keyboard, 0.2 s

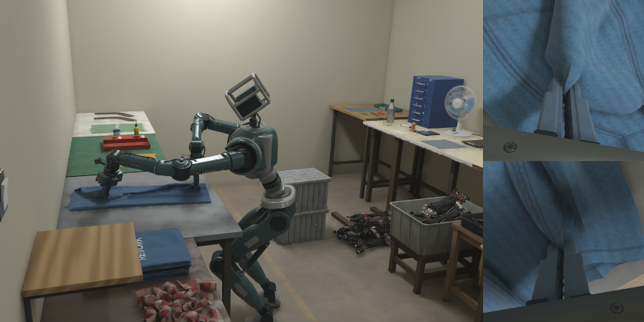R -212 815 2207, 0 100 -1, 18 1 98, 4. L -621 787 2023, -34 90 27, 65 1 76, 5. Base. Camera 1639, 1 29 96, 100 -2 0

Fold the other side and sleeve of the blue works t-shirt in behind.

R> d3 r11 w5 q2 x2 L> a2 r9 w5 x3
